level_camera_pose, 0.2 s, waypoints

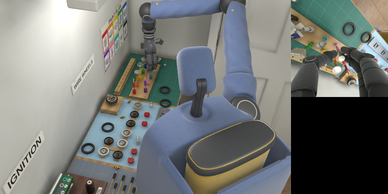R 33 1120 1533, 3 98 -18, 31 -18 -93, 11, tips 0 -18 176, 15 12 176, -15 20 179. Base. Camera 1249, 1 66 75, 100 -1 0
R508780633503598482531482407011t500500500i500500500m500500500 B500500500

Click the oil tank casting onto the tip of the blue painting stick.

R508780633503598482531482407025t500493500i500510502m500505500
